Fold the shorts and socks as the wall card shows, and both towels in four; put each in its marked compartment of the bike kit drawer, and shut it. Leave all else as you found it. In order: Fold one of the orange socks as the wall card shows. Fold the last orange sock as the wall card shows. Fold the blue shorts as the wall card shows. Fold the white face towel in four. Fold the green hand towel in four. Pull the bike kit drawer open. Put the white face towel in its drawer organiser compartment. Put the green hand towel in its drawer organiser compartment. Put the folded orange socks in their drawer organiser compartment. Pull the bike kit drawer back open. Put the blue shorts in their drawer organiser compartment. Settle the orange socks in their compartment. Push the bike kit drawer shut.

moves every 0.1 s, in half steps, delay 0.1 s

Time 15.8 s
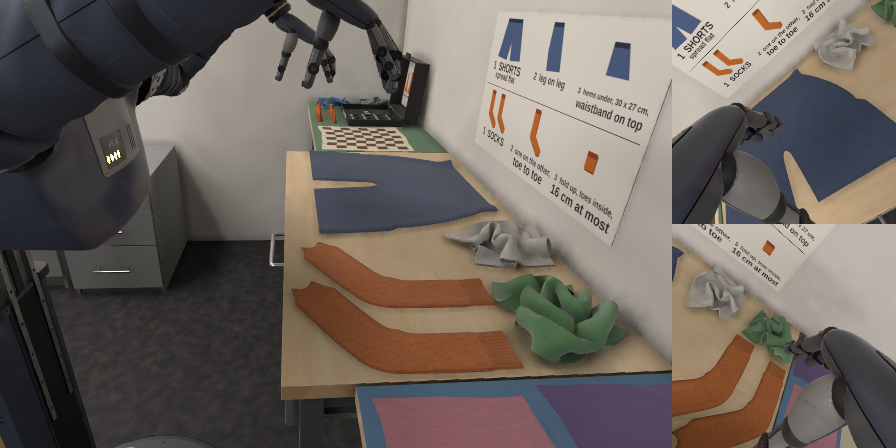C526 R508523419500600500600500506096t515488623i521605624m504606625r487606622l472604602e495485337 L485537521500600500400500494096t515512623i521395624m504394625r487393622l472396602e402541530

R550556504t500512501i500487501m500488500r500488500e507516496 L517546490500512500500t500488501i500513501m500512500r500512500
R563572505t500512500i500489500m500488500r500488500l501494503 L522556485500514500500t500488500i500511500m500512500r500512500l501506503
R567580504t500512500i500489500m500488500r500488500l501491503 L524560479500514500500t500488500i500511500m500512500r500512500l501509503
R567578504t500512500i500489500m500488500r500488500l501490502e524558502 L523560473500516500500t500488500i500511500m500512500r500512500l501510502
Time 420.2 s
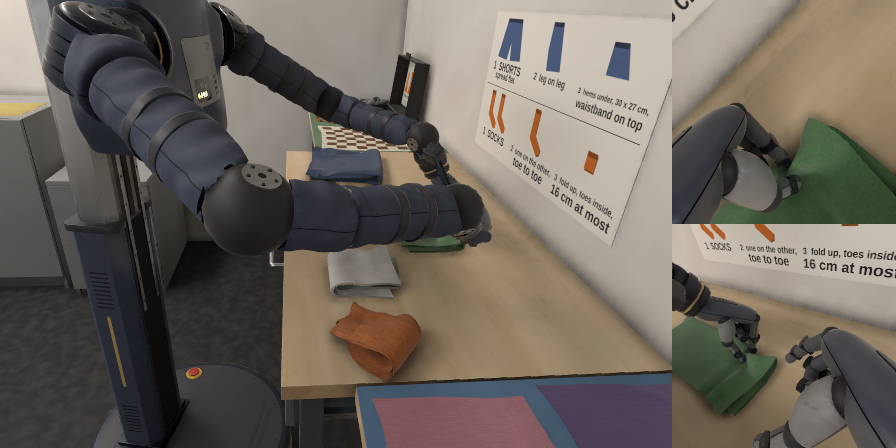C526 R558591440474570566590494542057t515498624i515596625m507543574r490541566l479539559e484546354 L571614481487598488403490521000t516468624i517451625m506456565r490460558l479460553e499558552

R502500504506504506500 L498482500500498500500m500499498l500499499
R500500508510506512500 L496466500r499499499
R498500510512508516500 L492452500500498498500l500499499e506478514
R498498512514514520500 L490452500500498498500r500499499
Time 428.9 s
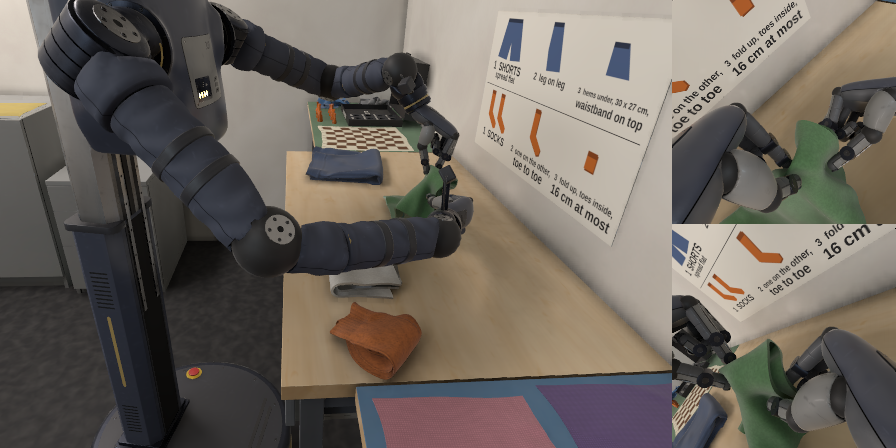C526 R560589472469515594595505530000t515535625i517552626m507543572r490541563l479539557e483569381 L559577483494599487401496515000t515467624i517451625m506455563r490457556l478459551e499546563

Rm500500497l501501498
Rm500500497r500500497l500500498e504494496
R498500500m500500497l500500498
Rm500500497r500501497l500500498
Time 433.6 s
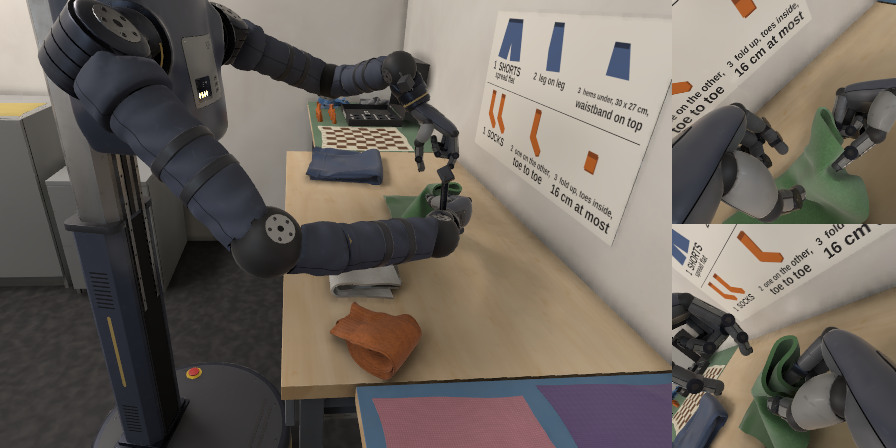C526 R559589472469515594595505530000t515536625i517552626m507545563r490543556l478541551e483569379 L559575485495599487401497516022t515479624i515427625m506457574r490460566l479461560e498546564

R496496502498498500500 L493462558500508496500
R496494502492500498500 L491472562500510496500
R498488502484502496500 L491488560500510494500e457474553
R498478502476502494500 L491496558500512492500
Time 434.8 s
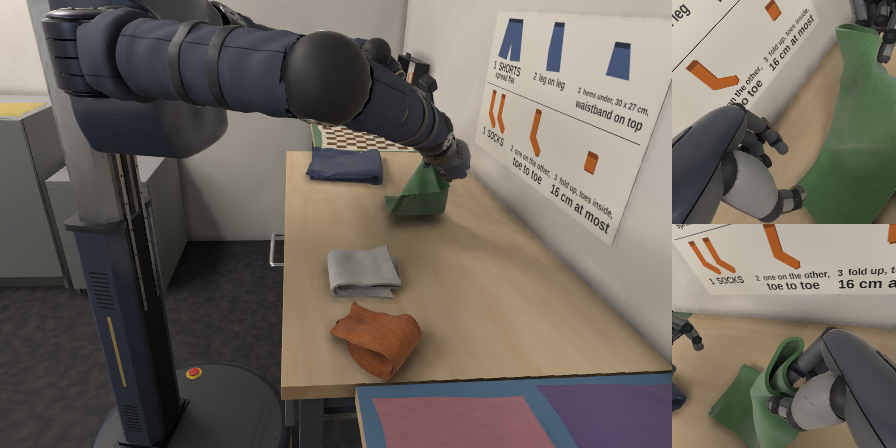C526 R556570477477563574597507524000t515536625i517552626m507545563r490543556l478541551e501516371 L552570522508599489410512542022t515479624i515427625m506457574r490460566l479461560e469530592

R494450510464504493500 L485506550500512494500
R494450510466504493500 L485508550500512494500
R494450514466502493500e481430548 L485512550500512496500
R494452514466502493500e485456536 L485516550500512496500
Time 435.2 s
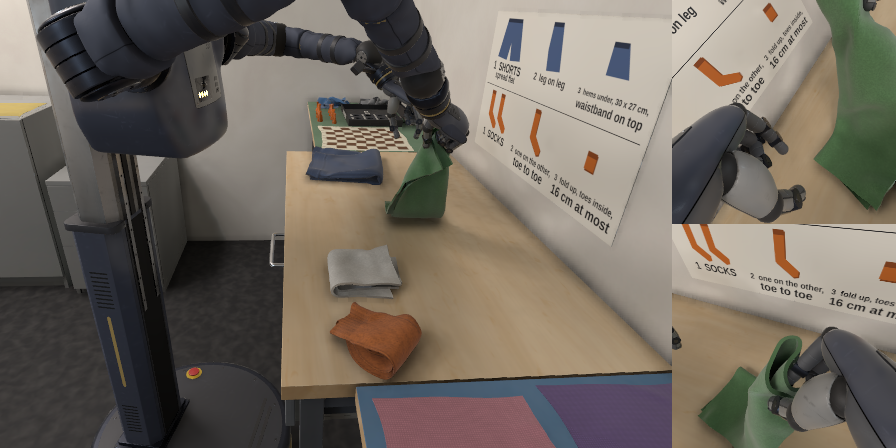C526 R555560479483581555598507520000t515536625i517552626m507545563r490543556l478541551e500484387 L549571534512599488415516550022t515479624i515427625m506457574r490460566l479461560e459523596

R494452514466502491500e488466532 L485516548500512496500
R492450516466502491500e491470534 L485518546502512496500
R490450516466504493500e491474538 L487518544502512496500
R490452514466502493500e491478542 L489516538500510496500
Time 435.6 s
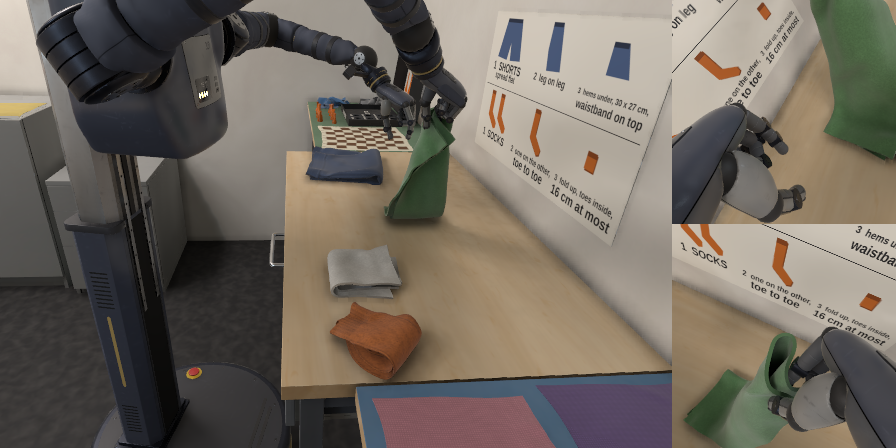C526 R553549481490595530599506515000t515536625i517552626m507545563r490543556l478541551e496474397 L545575545514598488421518559022t515479624i515427625m506457574r490460566l479461560e450516598

R492454512466502493500e487474546 L490512530500510496500
R492456510466502493500e489478548 L494508518500510496500
R490456508466502493500e491486544 L496504508500508496500
R488458504466502493500e491490542 L498502504
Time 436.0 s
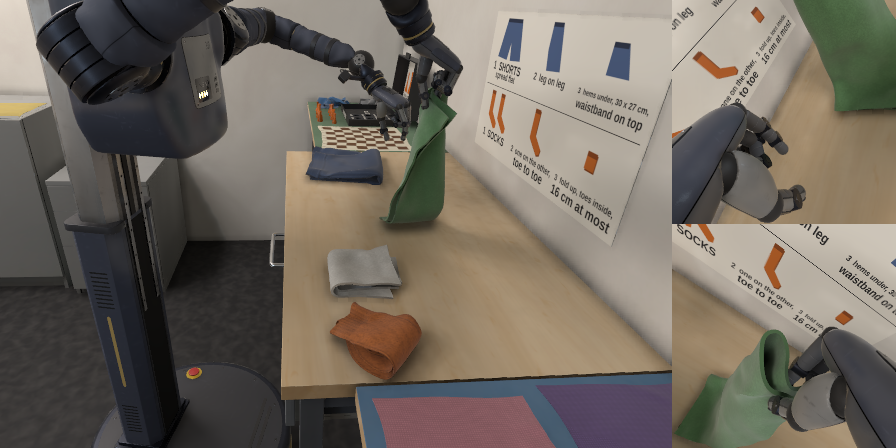C526 R552539483496600505599504513000t515536625i517552626m507545563r490543556l478541551e494469407 L544577550516598486426521564022t515479624i515427625m506457574r490460566l479461560e448514599

R488460500466502493500e491492540 L500500500500502500500
R488464498468502492500e495496536
R488468500472502492500e496500530
R492476498480502494500e498502524 L500500500
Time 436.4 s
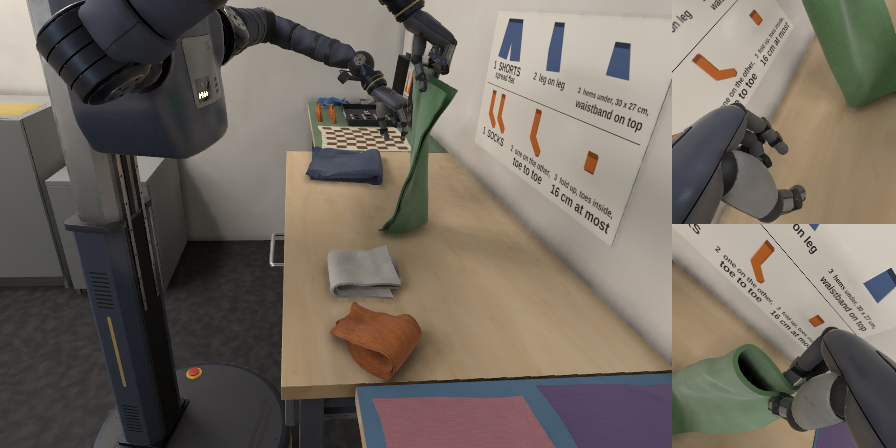C526 R550532482500599484599501511000t514536625i517552626m507545563r490543556l478541551e493468413 L544577550516598486427521565022t515479624i515427625m506457574r490460566l479461560e448514599

R494484498486502496500e498502516
R496490498492500498500
hold
hold
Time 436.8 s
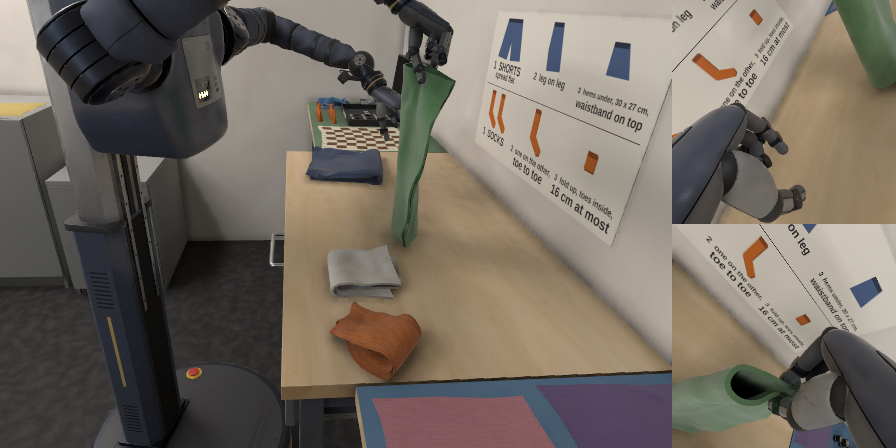C526 R549529481503597474600500510000t514536625i517552626m507545563r490543556l478541551e492468417 L544577550516598486427521565022t515479624i515427625m506457574r490460566l479461560e448514599

hold
R500500500
hold
hold
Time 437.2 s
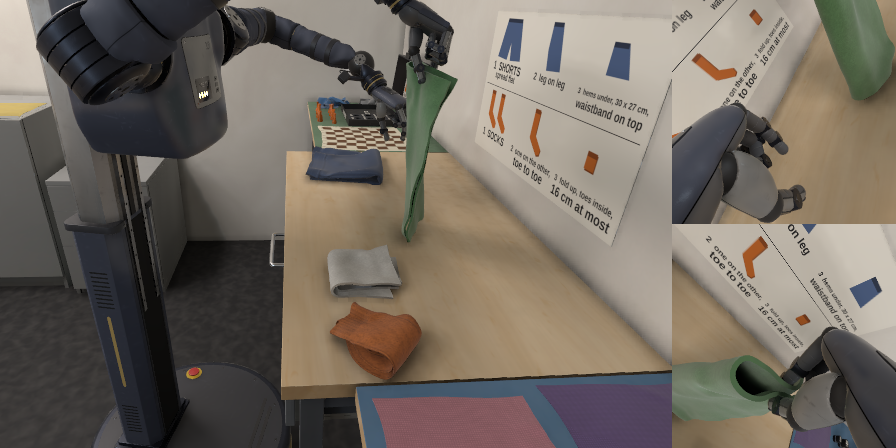C526 R549529481503597475600500510000t514536625i517552626m507545563r490543556l478541551e492468417 L544577550516598486427521565022t515479624i515427625m506457574r490460566l479461560e448514599

hold
hold
hold
hold
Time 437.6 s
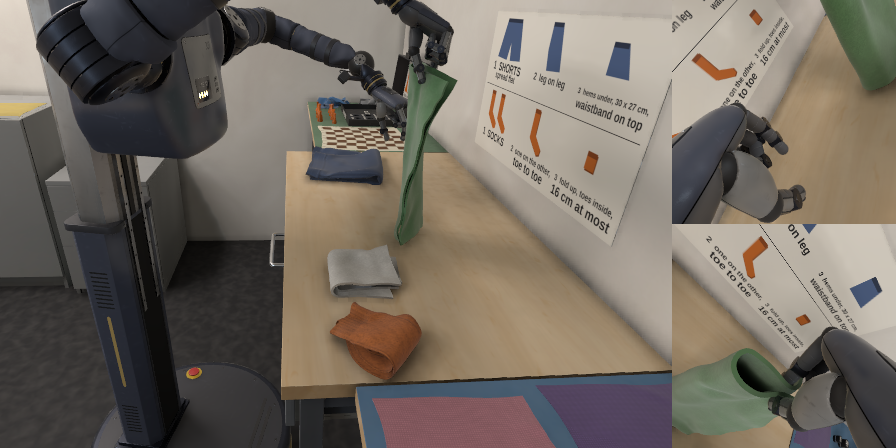C526 R549529481503597475600500510000t514536625i517552626m507545563r490543556l478541551e492468417 L544577550516598486427521565022t515479624i515427625m506457574r490460566l479461560e448514599

hold
hold
hold
hold
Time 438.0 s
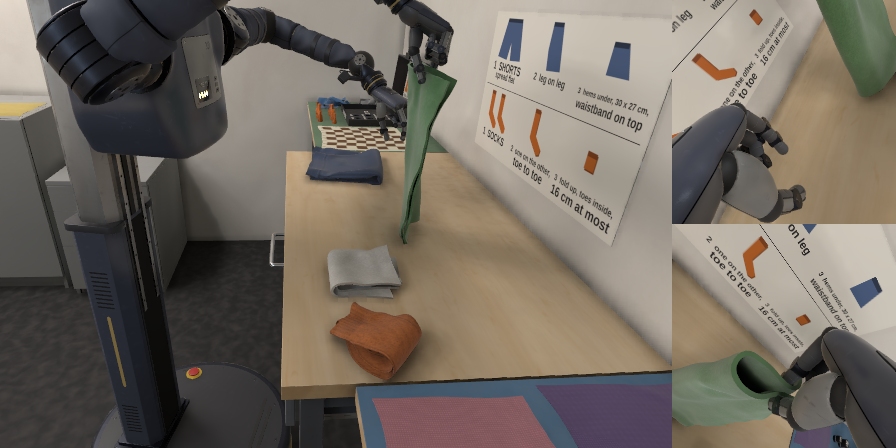C526 R549529482503597475600500510000t514536625i517552626m507545563r490543556l478541551e492468417 L544577550516598486427521565022t515479624i515427625m506457574r490460566l479461560e448514599

hold
hold
hold
hold
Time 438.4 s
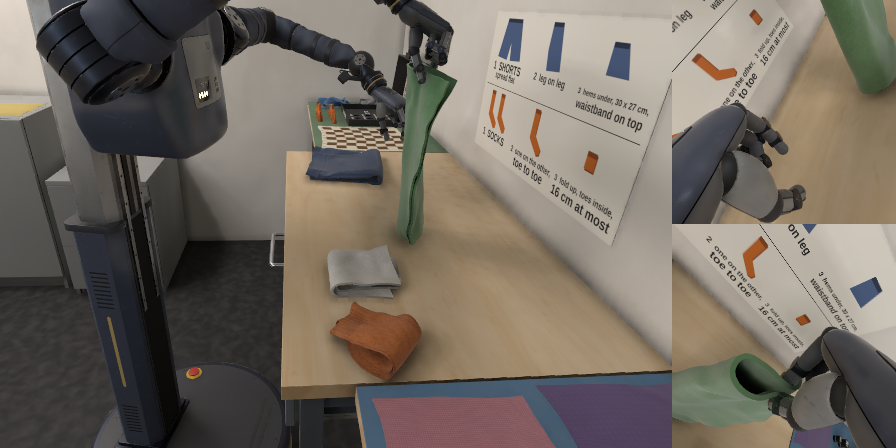C526 R549529482503597475600500510000t514536625i517552626m507545563r490543556l478541551e492468417 L544577550516598486427521565022t515479624i515427625m506457574r490460566l479461560e448514599

hold
hold
hold
hold
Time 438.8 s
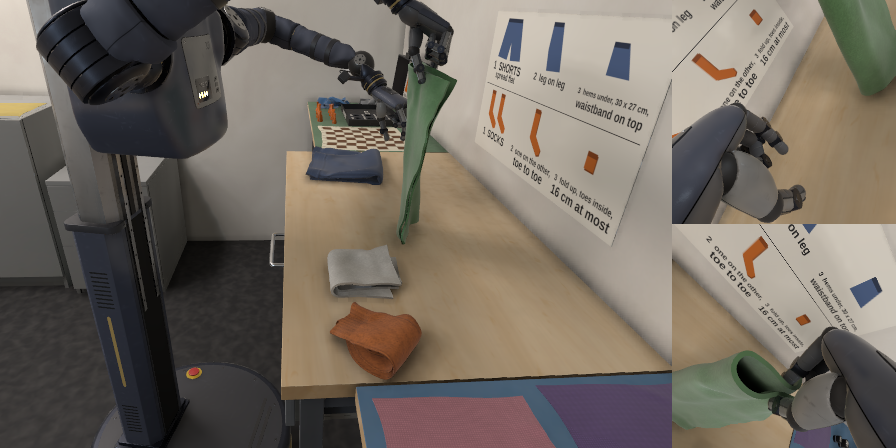C526 R549529481503597475600500510000t514536625i517552626m507545563r490543556l478541551e492468417 L544577550516598486427521565022t515479624i515427625m506457574r490460566l479461560e448514599

hold
hold
hold
hold
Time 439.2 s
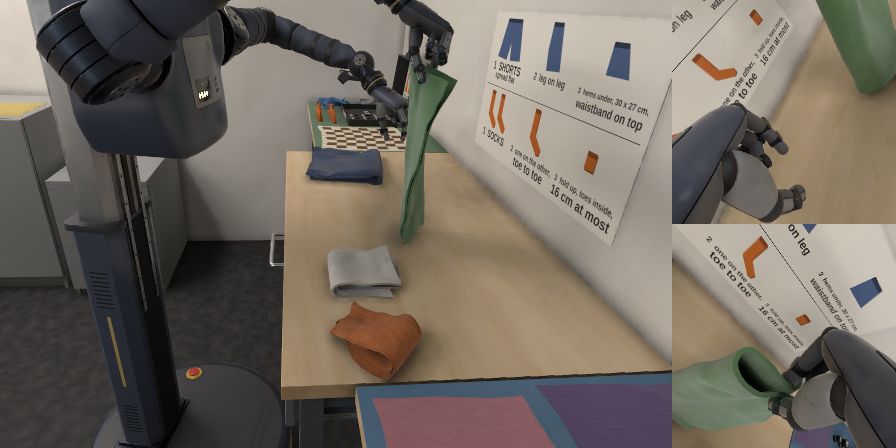C526 R549529481503597475600500510000t514536625i517552626m507545563r490543556l478541551e492468417 L544577550516598486427521565022t515479624i515427625m506457574r490460566l479461560e448514599

hold
hold
hold
hold
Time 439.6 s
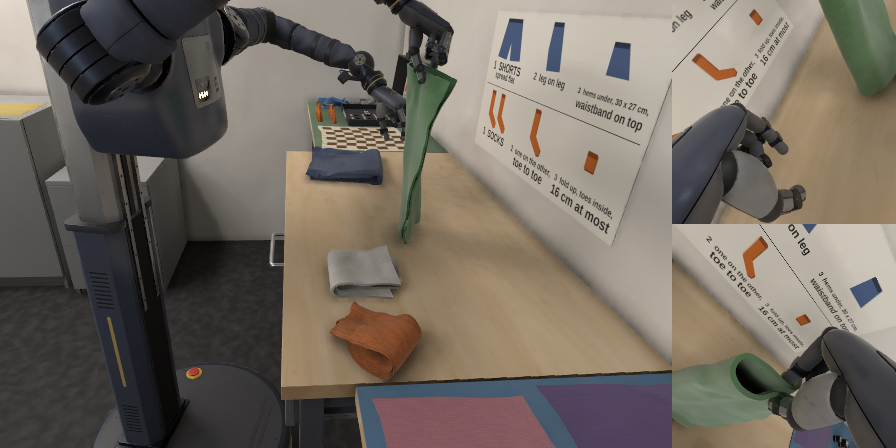C526 R549529481503597475600500510000t514536625i517552626m507545563r490543556l478541551e492468417 L544577550516598486427521565022t515479624i515427625m506457574r490460566l479461560e448514599

hold
hold
hold
hold
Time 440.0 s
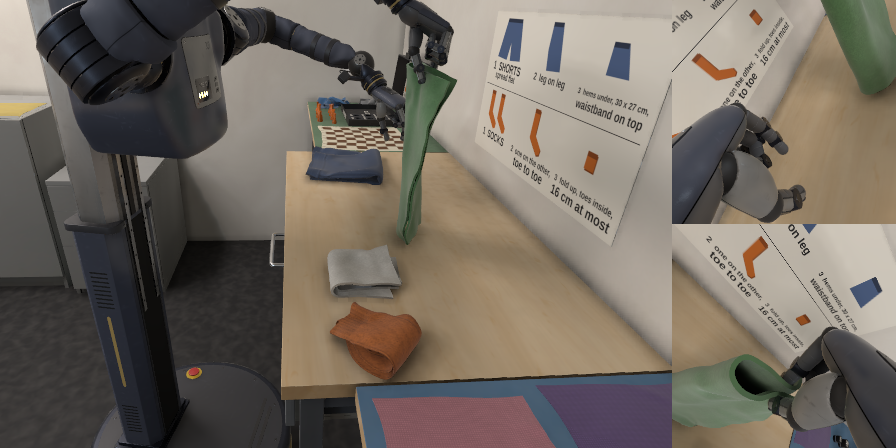C526 R549529481503597475600500510000t514536625i517552626m507545563r490543556l478541551e492468417 L544577550516598486427521565022t515479624i515427625m506457574r490460566l479461560e448514599

hold
hold
hold
hold
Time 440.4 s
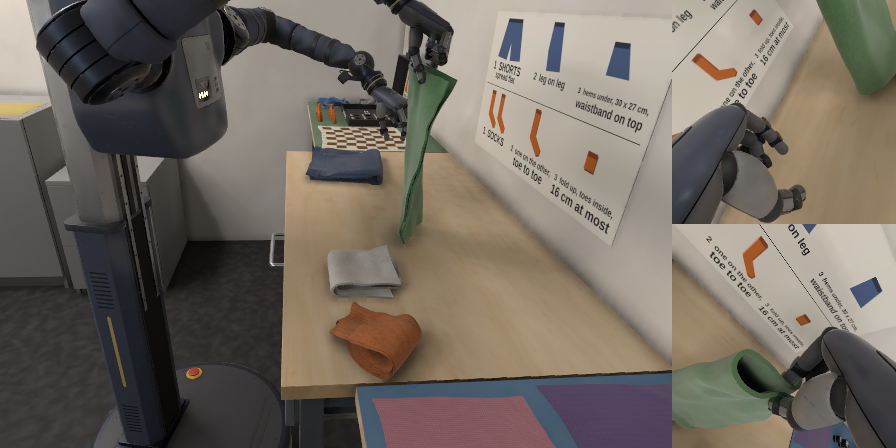C526 R549529481503597475600500510000t514536625i517552626m507545563r490543556l478541551e492468417 L544577550516598486427521565022t515479624i515427625m506457574r490460566l479461560e448514599

R494508498 L498500498500502500500
R488520498e510514494 L496502498
R482530498e518524488 L492504496500504500500
R476536498e522530486 L492504496500506500500
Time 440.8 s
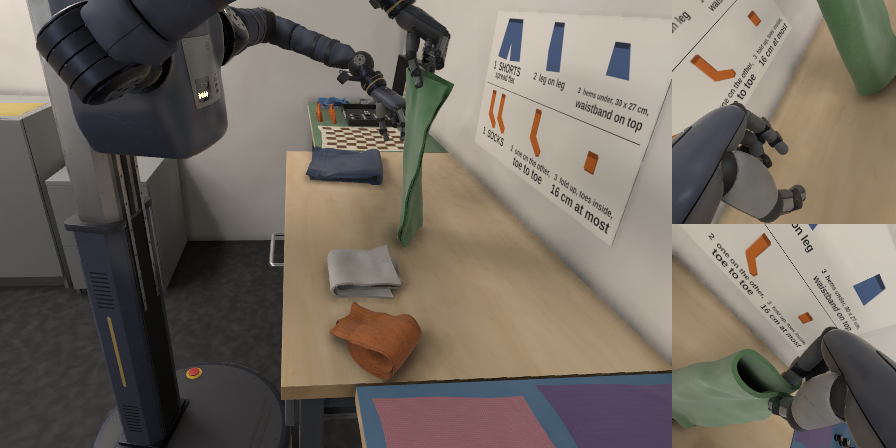C526 R547532481503597475600500510000t514536625i517552626m507545563r490543556l478541551e493470416 L544578550516598486427521565022t515479624i515427625m506457574r490460566l479461560e448514599

R470536496498500502500e522532486 L492504496500506498500
R468534496498500504500e520532488 L490504496498504498500
R464530499500500506500e518532488 L490504496498504500500
R460528497500500506500e518534488 L492504494500506500500
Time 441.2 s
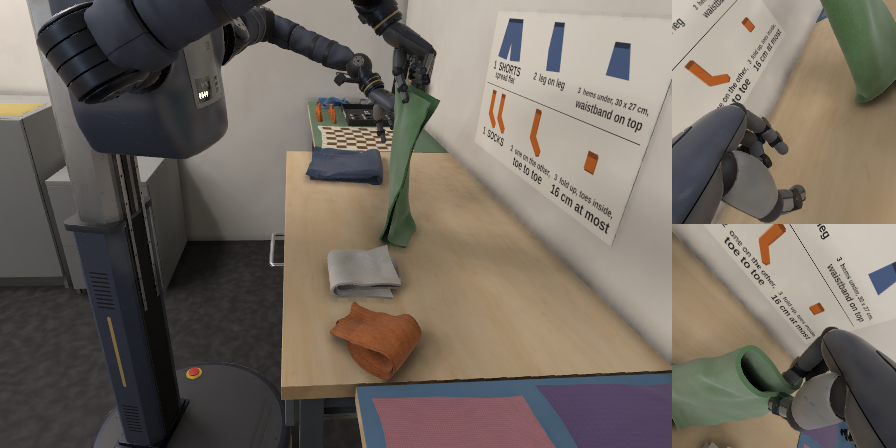C526 R540539481501597474600502510000t514536625i517552626m507545563r490543556l478541551e498476413 L542579549516597484430522568022t515479624i515427625m506457574r490460566l479461560e448513599

R460528497498500506500e518536490 L492504494500506500500
R462528497498500506500e518538492 L492504494500506500500
R462528497500500506500e518540492 L490504496498506500500
R462528497500500506500e518544494 L490504496498506498500
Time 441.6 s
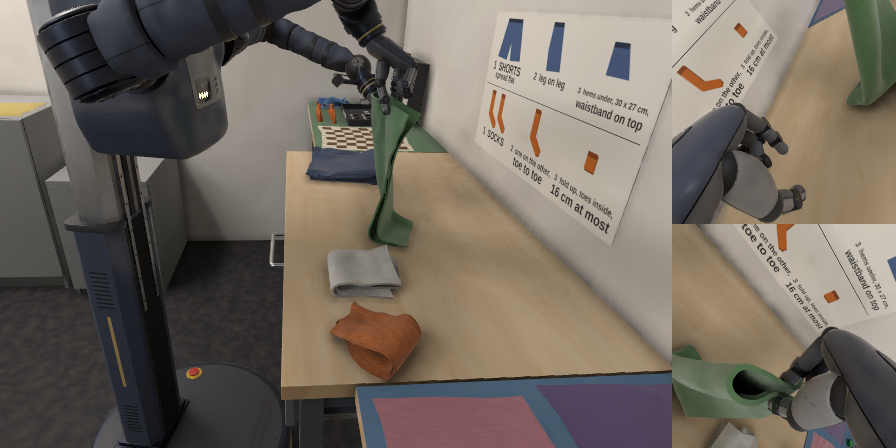C526 R531546480496596474599506510000t514536625i517552626m507545563r490543556l478541551e502486410 L540580548515597483434523572022t515479624i515427625m506457574r490460566l479461560e447513599

R462528497e516544498 L492504496500504498500
R462530497498500504500 L492504496500504500500
R462530497498500506500 L490504496500506500500
R462530499500500506500 L490504496498506500500
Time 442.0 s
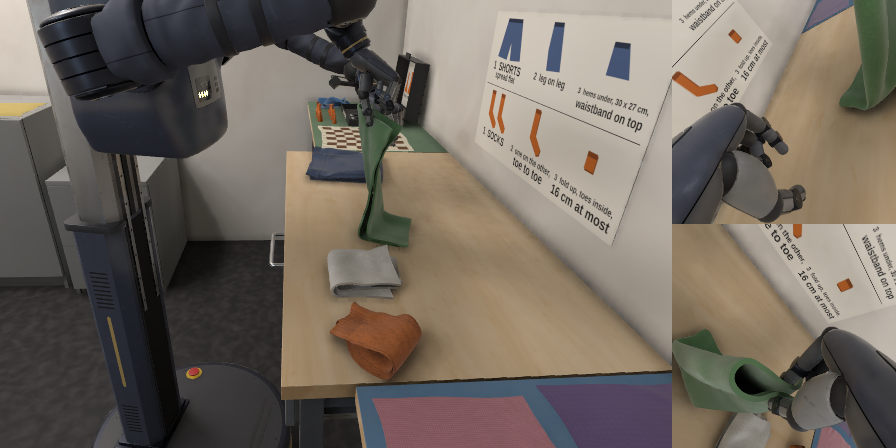C526 R522552480493596473599510510000t515536625i517552626m507545563r490543556l478541551e505493409 L538581547515597482437523574022t515479624i515427625m506457574r490460566l479461560e447512599

R464532499500500506500 L490504496498506500500
R464532497498500506500 L492504496500506500500
R464532497498500506500 L492504496500506498500
R466532498 L492504494
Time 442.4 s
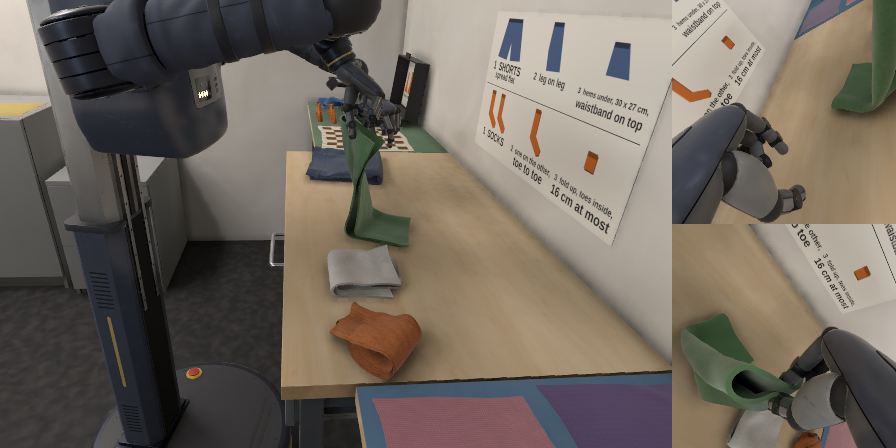C526 R515559479490596473599513510000t515536625i517551626m507545563r490543556l478541551e506496410 L536582546515597481440524576022t515479624i515427625m506457574r490460566l479461560e447512599

R468532498500500504500e506532504 L492504496498504500500
R468534496500500506500e508548502 L490504496498506500500
R470536496500500506500e506542504 L490504494500506500500
R470536498498500506500 L492504494500506500500
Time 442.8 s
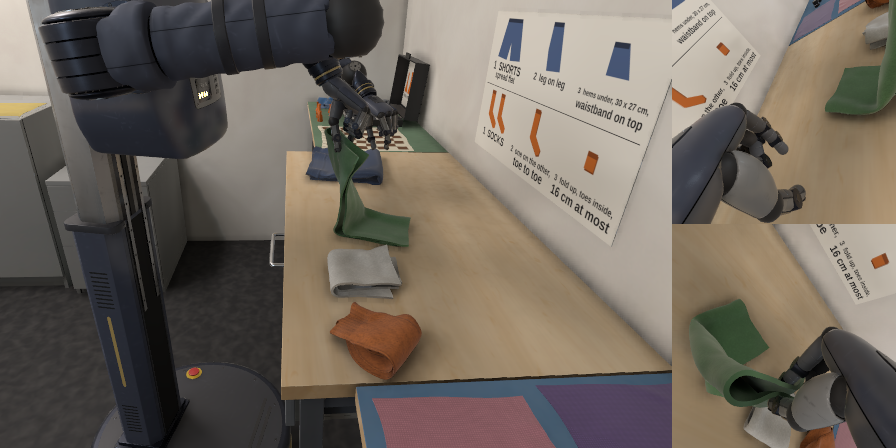C526 R507567479486595473598517510000t515536625i517551626m507545563r490543556l478541551e507505411 L534583545515597480443525578022t515479624i515427625m506457574r490460566l479461560e446512599

R472534498498500504500 L492504496500506500500
R476530498500500504500e502538506 L492504498500504498500
R482522498500500504500e502540502 L494502498
R488516498e502530498 L496502496498502500500
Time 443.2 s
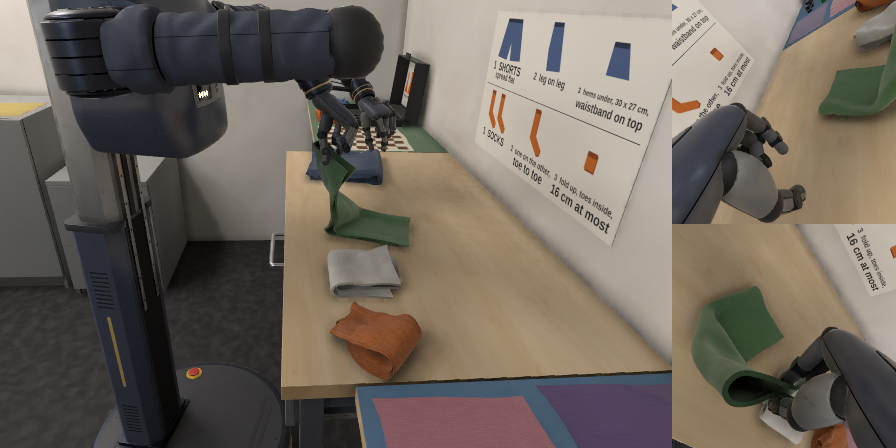C526 R502573479483595472598520510000t515536625i517551626m507545563r490543556l478541551e508510412 L532584545515597479446526580022t515479624i515427625m506457574r490460566l479461560e446512599

R494510498e500516502
Re500510502
R498500500
hold
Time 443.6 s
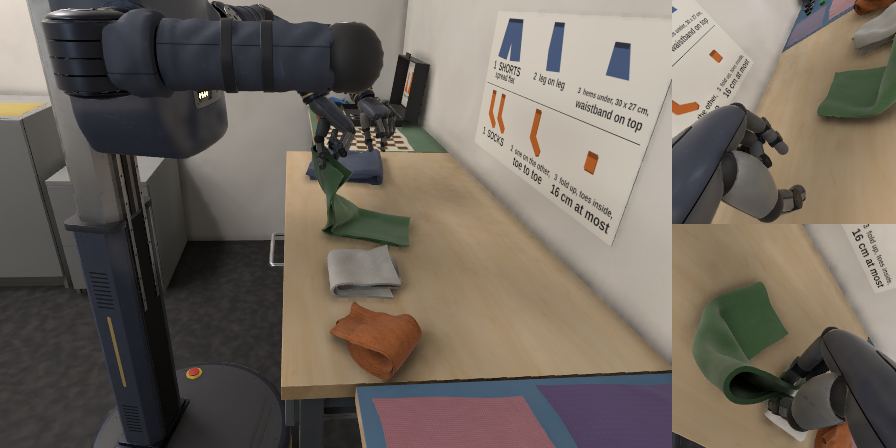C526 R501575479483594472597521509000t515536625i517551626m507545563r490543556l478541551e508514412 L532584544514597478447526580022t515479624i515427625m506457574r490460566l479461560e446512599

L500500500
hold
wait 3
R500500496 L502500496500502500500 B500500501
R502500496500502500500 L504500494 B500500504
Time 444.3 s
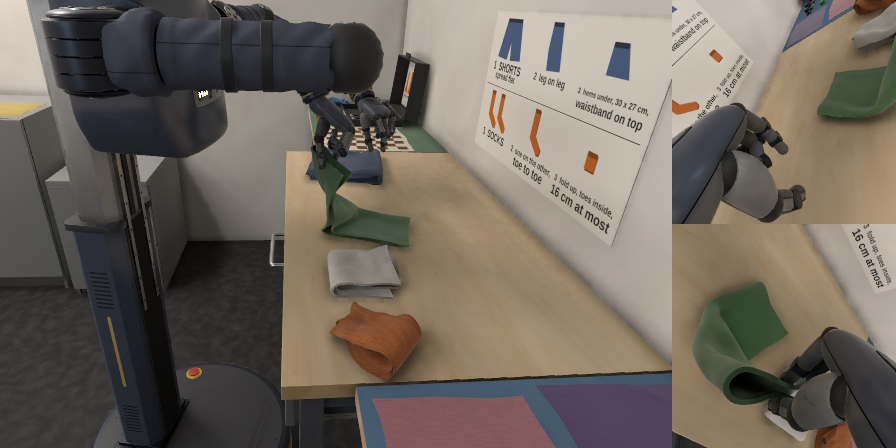C526 R501575478483594472597521510000t515536625i517551626m507545563r490543556l478541551e508514412 L532584544514597478447526580022t515479624i515427625m506457574r490460566l479461560e446512599

R502500496 L504500494 B500500508
R500500494 L504498492500502500500 B500500511
R500500492500502500500 L506498488 B500500513
R502500488500504500500 L512500484500504500500 B500500515
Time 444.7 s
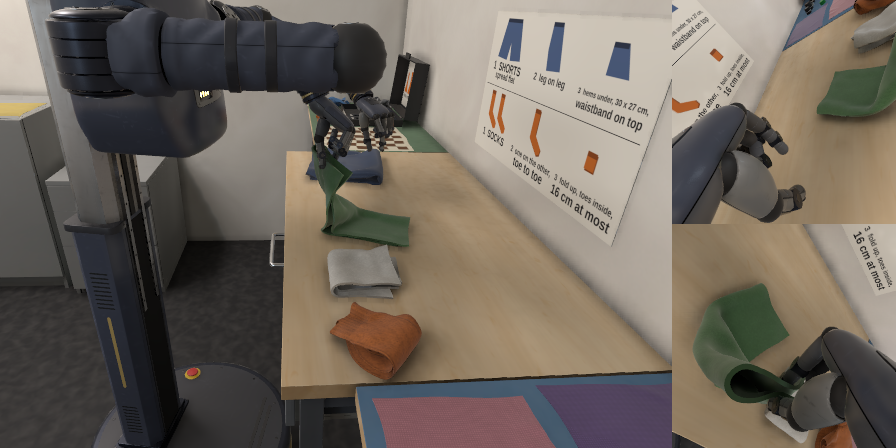C526 R501575479483595472597521511000t515536625i517551626m507545563r490543556l478541551e509515413 L531584545514597478446526580022t515479624i515427625m506457574r490460566l479461560e445513599

R502498484500506500500 L514500480502506500500 B500500518
R504498482500506500500 L517500476500506500500 B500500520
R505500480500506500500 L519500473500506500500 B500500521
R503500476500508502500 L522500469500508500500 B500500521
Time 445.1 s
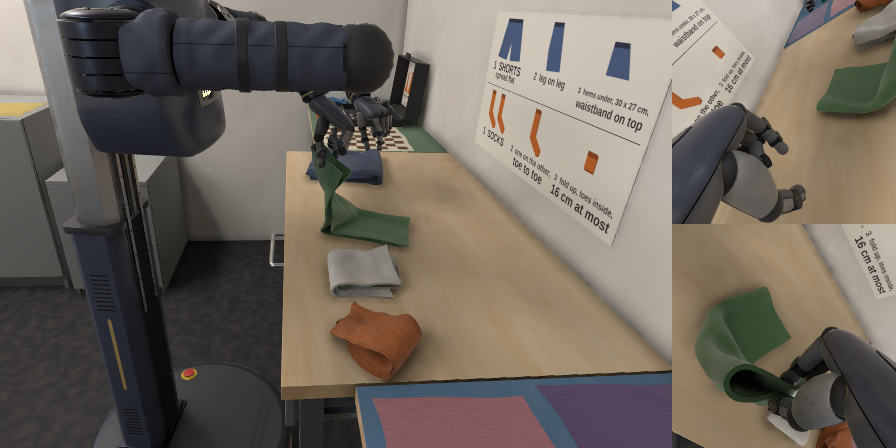C526 R501575481484595472597520512000t515536625i517551626m507545563r490543556l478541551e512515415 L530584547515597479445526579022t515479624i515427625m506457574r490460566l479461560e441517600

R504500474500508502500 L525498466500508500500 B500500522
R506500474500508500500 L525498464500508500500 B500500523
R505500472500508500500 L524500464500508500500 B500500523
R505500472498508500500 L525500465500508500500 B500500522
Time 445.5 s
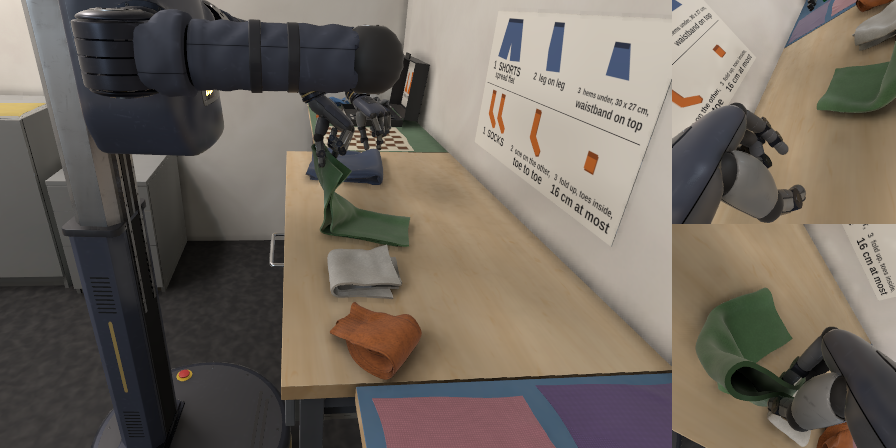C526 R501575481483595472597521513000t515536625i517551626m507545563r490543556l478541551e515515417 L529584548515597479444526579022t515479624i515427625m506457574r490460566l479461560e439523601

R506500473498510500500 L525498465500508498500 B500500521
R504500472500510500500e503494478 L526500466500508498500e516514499 B500500519
R505500474500508500500 L524500466500508500500e534522492 B500500518
R505498476500508500500 L522498468500508502500e534524490 B500500516
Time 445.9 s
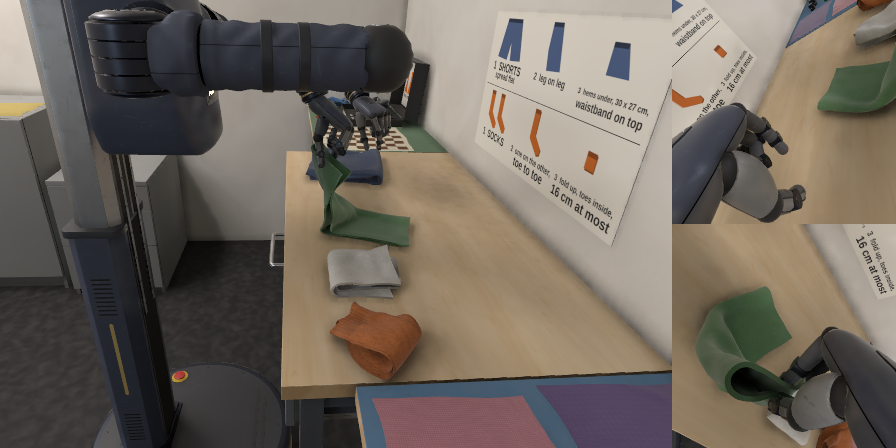C526 R500575481483594472597521512000t515536625i517551626m507545563r490543556l478541551e520515419 L530584547515597479444526579022t515479624i515427625m506457574r490460566l479461560e437530601

R504498478500506500500 L520500471500508500500e530518492 B500500513
R504500480500506500500 L518500475500506500500 B500500510
R504500484500506500500 L516500477500506500500 B500500508
R503500486 L512500482 B500500505
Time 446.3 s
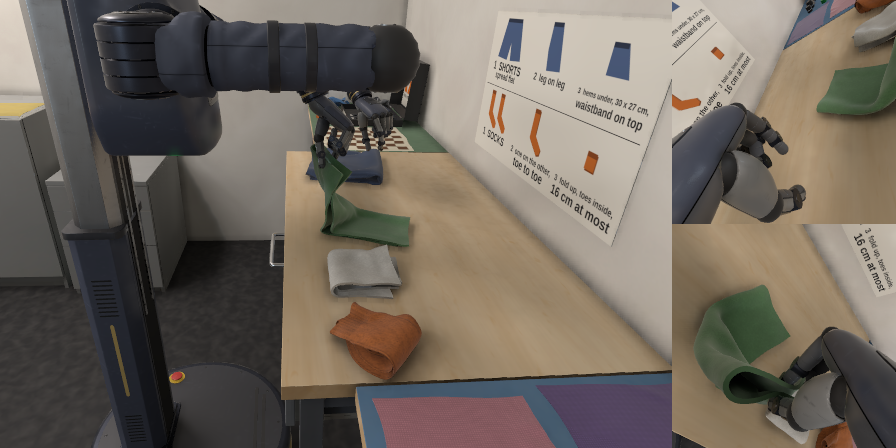C526 R501575480483595472597520510000t515536625i517551626m507545563r490543556l478541551e522515419 L531584546514597478446526580022t515479624i515427625m506457574r490460566l479461560e439534600

R502500490500502502500 L510500486500502500500
R500500492500502500500 L507500487500502500500
R499500494500502500500 L504500491
R501500494 L503500495500502500500
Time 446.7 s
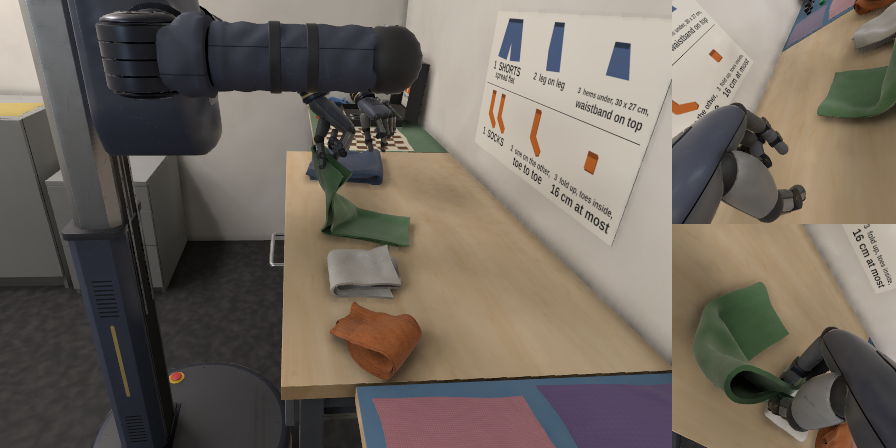C526 R501575478483595473597521510000t515536625i517551626m507545563r490543556l478541551e522515418 L532584544514597478447526580022t515479624i515427625m506457574r490460566l479461560e440535599

hold
hold
hold
R497502512501504496500e498488518
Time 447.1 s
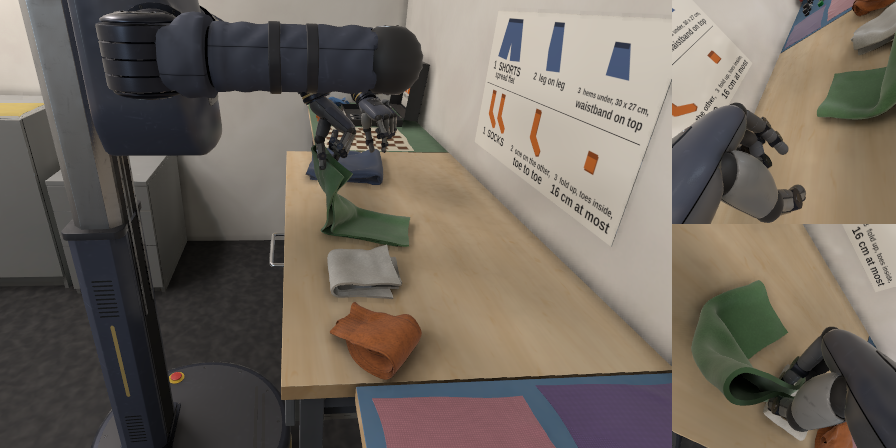C526 R501575478482594472597521509000t515536625i517551626m507545563r490543556l478541551e522515417 L533584543514597478447526581022t515479624i515427625m506457574r490460566l479461560e441535599

R492506525502510492500e494486540
R487510538503518488500
R483514545504522484500
R479518544504520483500
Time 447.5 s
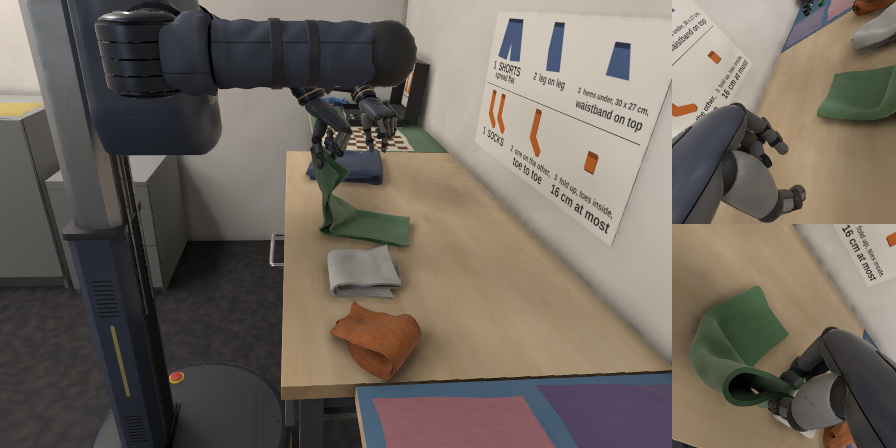C526 R499577484486596476599514500000t514536625i517551626m507545563r490543556l478541551e521514425 L533584543514597478447526581022t515479624i515427625m506457574r490460566l479461560e441535599

R476520537503518480500
R476522529503516480500
R476520523500514482500
R480516516500510484500e478502550
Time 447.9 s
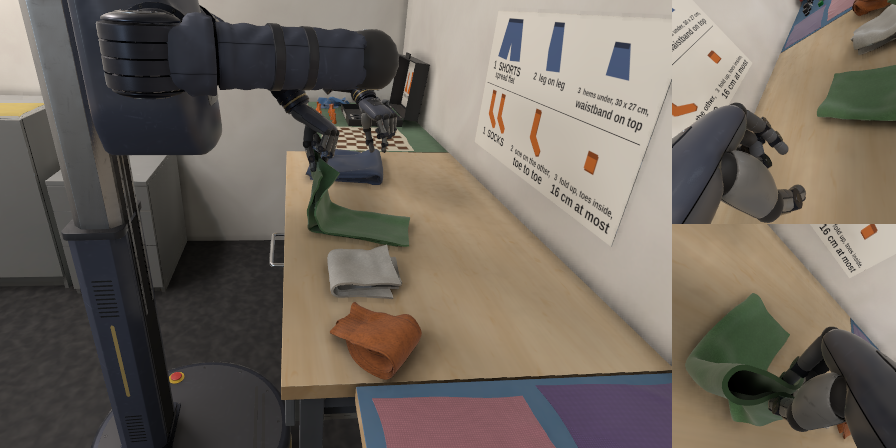C526 R495581492497598479599500487000t514536625i517551626m507545563r490543556l478541551e517518440 L533584543514597478447526581022t515479624i515427625m506457574r490460566l479461560e441535599

R486512509501508488500e483492535
R493508504e492494517
Re496494507
R500500498
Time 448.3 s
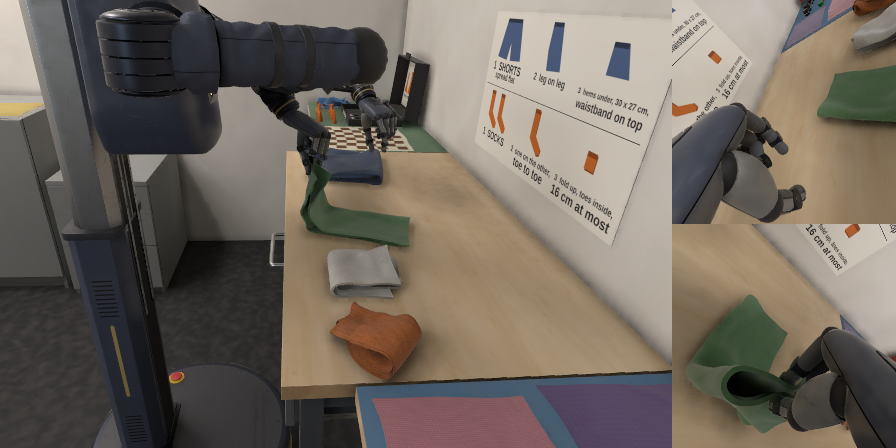C526 R492584494503598479598493482000t514536625i517551626m507545563r490543556l478541551e513518447 L533584543514597478447526581022t515479624i515427625m506457574r490460566l479461560e441535599

hold
hold
hold
hold
R498500500
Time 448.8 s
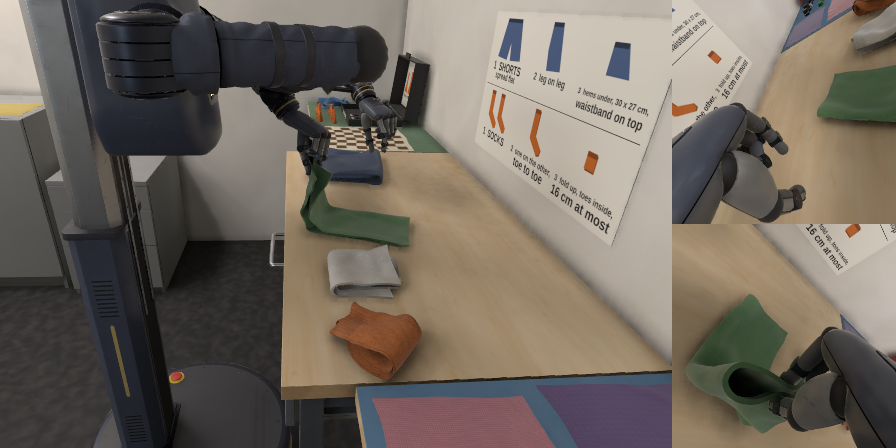C526 R493584494503598479598493482000t514536625i517551626m507545563r490543556l478541551e513517448 L533584543514597478447526581022t515479624i515427625m506457574r490460566l479461560e441535599

hold
R500500502
hold
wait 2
R513492497502500507500e512508476
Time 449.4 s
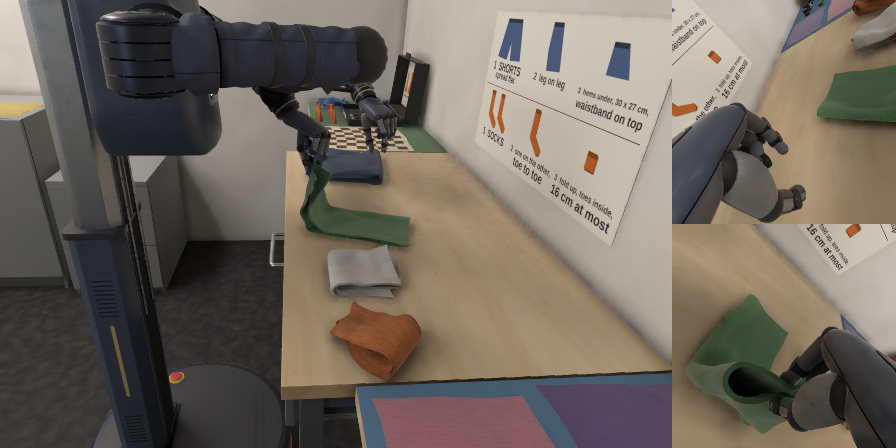C526 R492584494503598479598493482000t514536625i517551626m507545563r490543556l478541551e513517448 L533584543514597478447526581022t515479624i515427625m506457574r490460566l479461560e441535599

R530486495504502515500e522516454
R550484490509504523500
R563484487511502530500
R567490486512502534500e528490412
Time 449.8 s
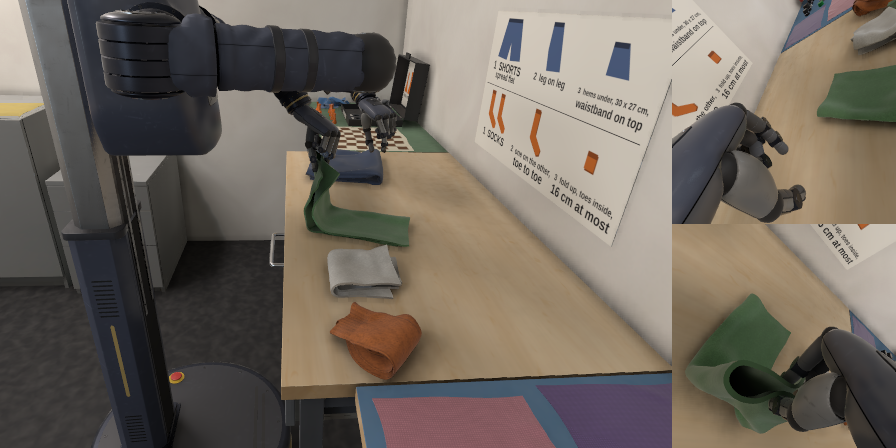C526 R498581493493598482598504481000t514536625i517551626m507545563r490543556l478541551e517519439 L533584543514597478447526581022t515479624i515427625m506457574r490460566l479461560e441535599

R567500486512502534500e519496422
R567506486510502533500e514510427
R567510486510500533500e509516438
R567516486511500531500
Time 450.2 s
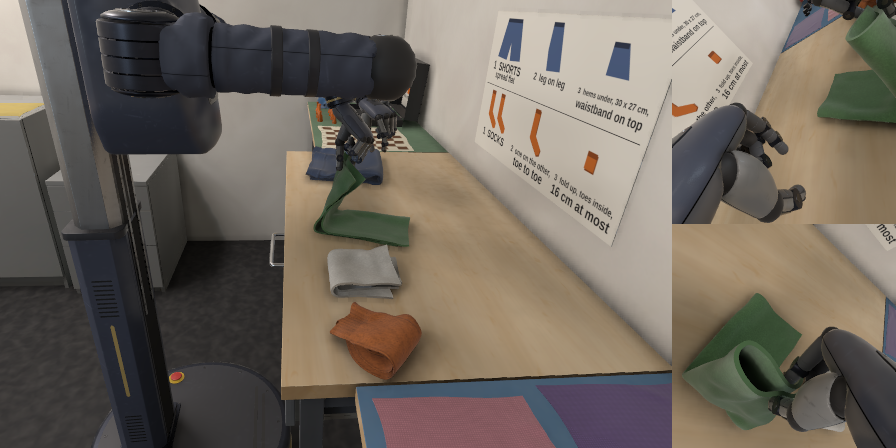C526 R512581490467594491593530481000t514536625i517551626m507545563r490543556l478541551e521519421 L533584543514597478447526581022t515479624i515427625m506457574r490460566l479461560e441535599

R567518487511502530500
R563530487511504530500
R561540486509502529500
R559546486510502527500
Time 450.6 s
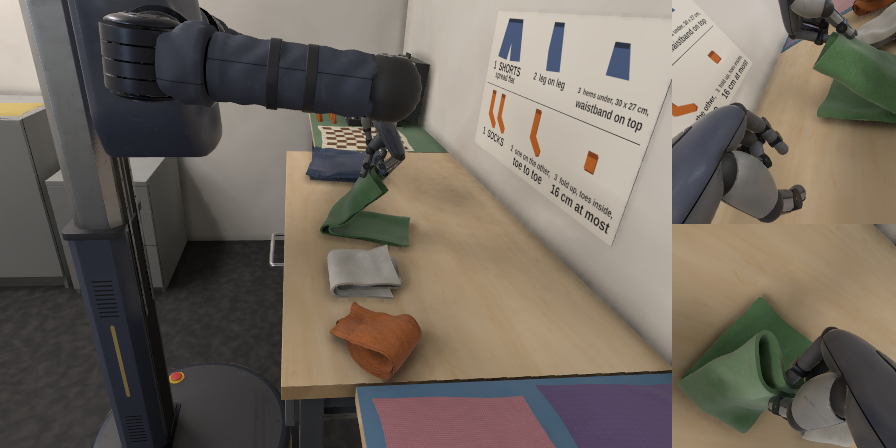C526 R525585488446584499583553483000t514535625i517551625m507545563r490543556l478541551e522525412 L533584543514597478447526581022t515479624i515427625m506457574r490460566l479461560e441535599

R556548489510504525500
R548548489507504520500
R537544491506502516500
R526536494505502512500
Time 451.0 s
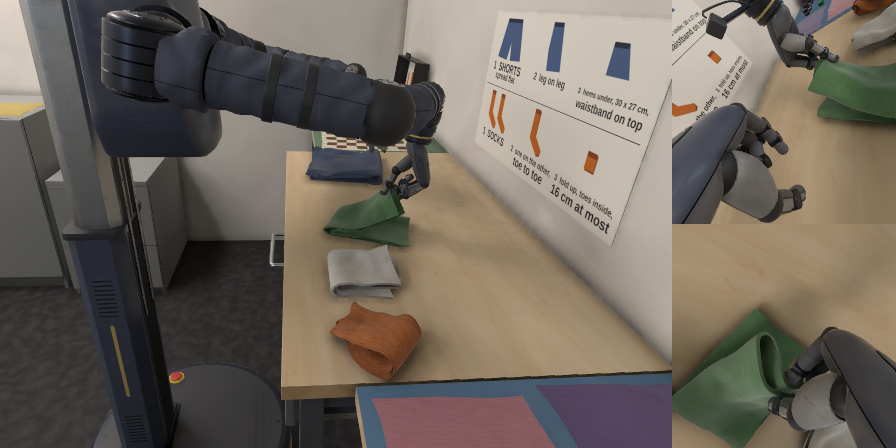C526 R538596485430571505570570486000t514535625i517551625m507545563r490543556l478541551e520535413 L533584543514597478447526581022t515479624i515427625m506457574r490460566l479461560e441535599

R517526496504502507500
R509514498t504532485
hold
R500500500500500500500
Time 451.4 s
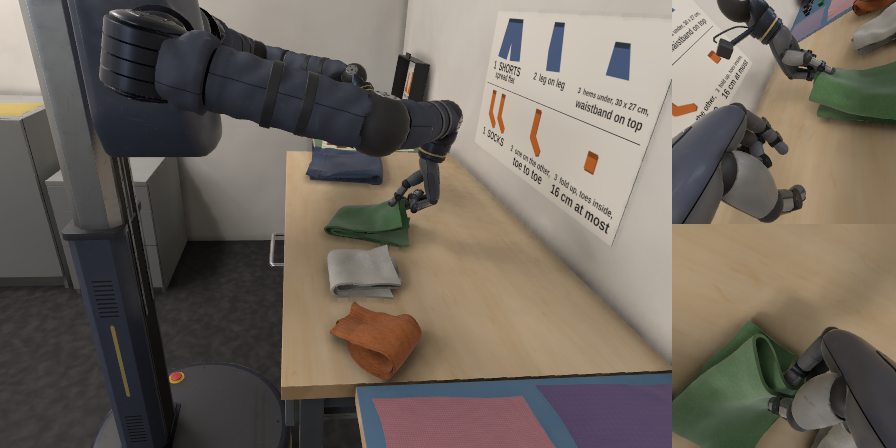C526 R541601484426567508566574487000t514535625i517551625m507545563r490543556l478541551e519537414 L533584543514597478447526581022t515479624i515427625m506457574r490460566l479461560e441535599

hold
hold
hold
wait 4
R507510496501504502500
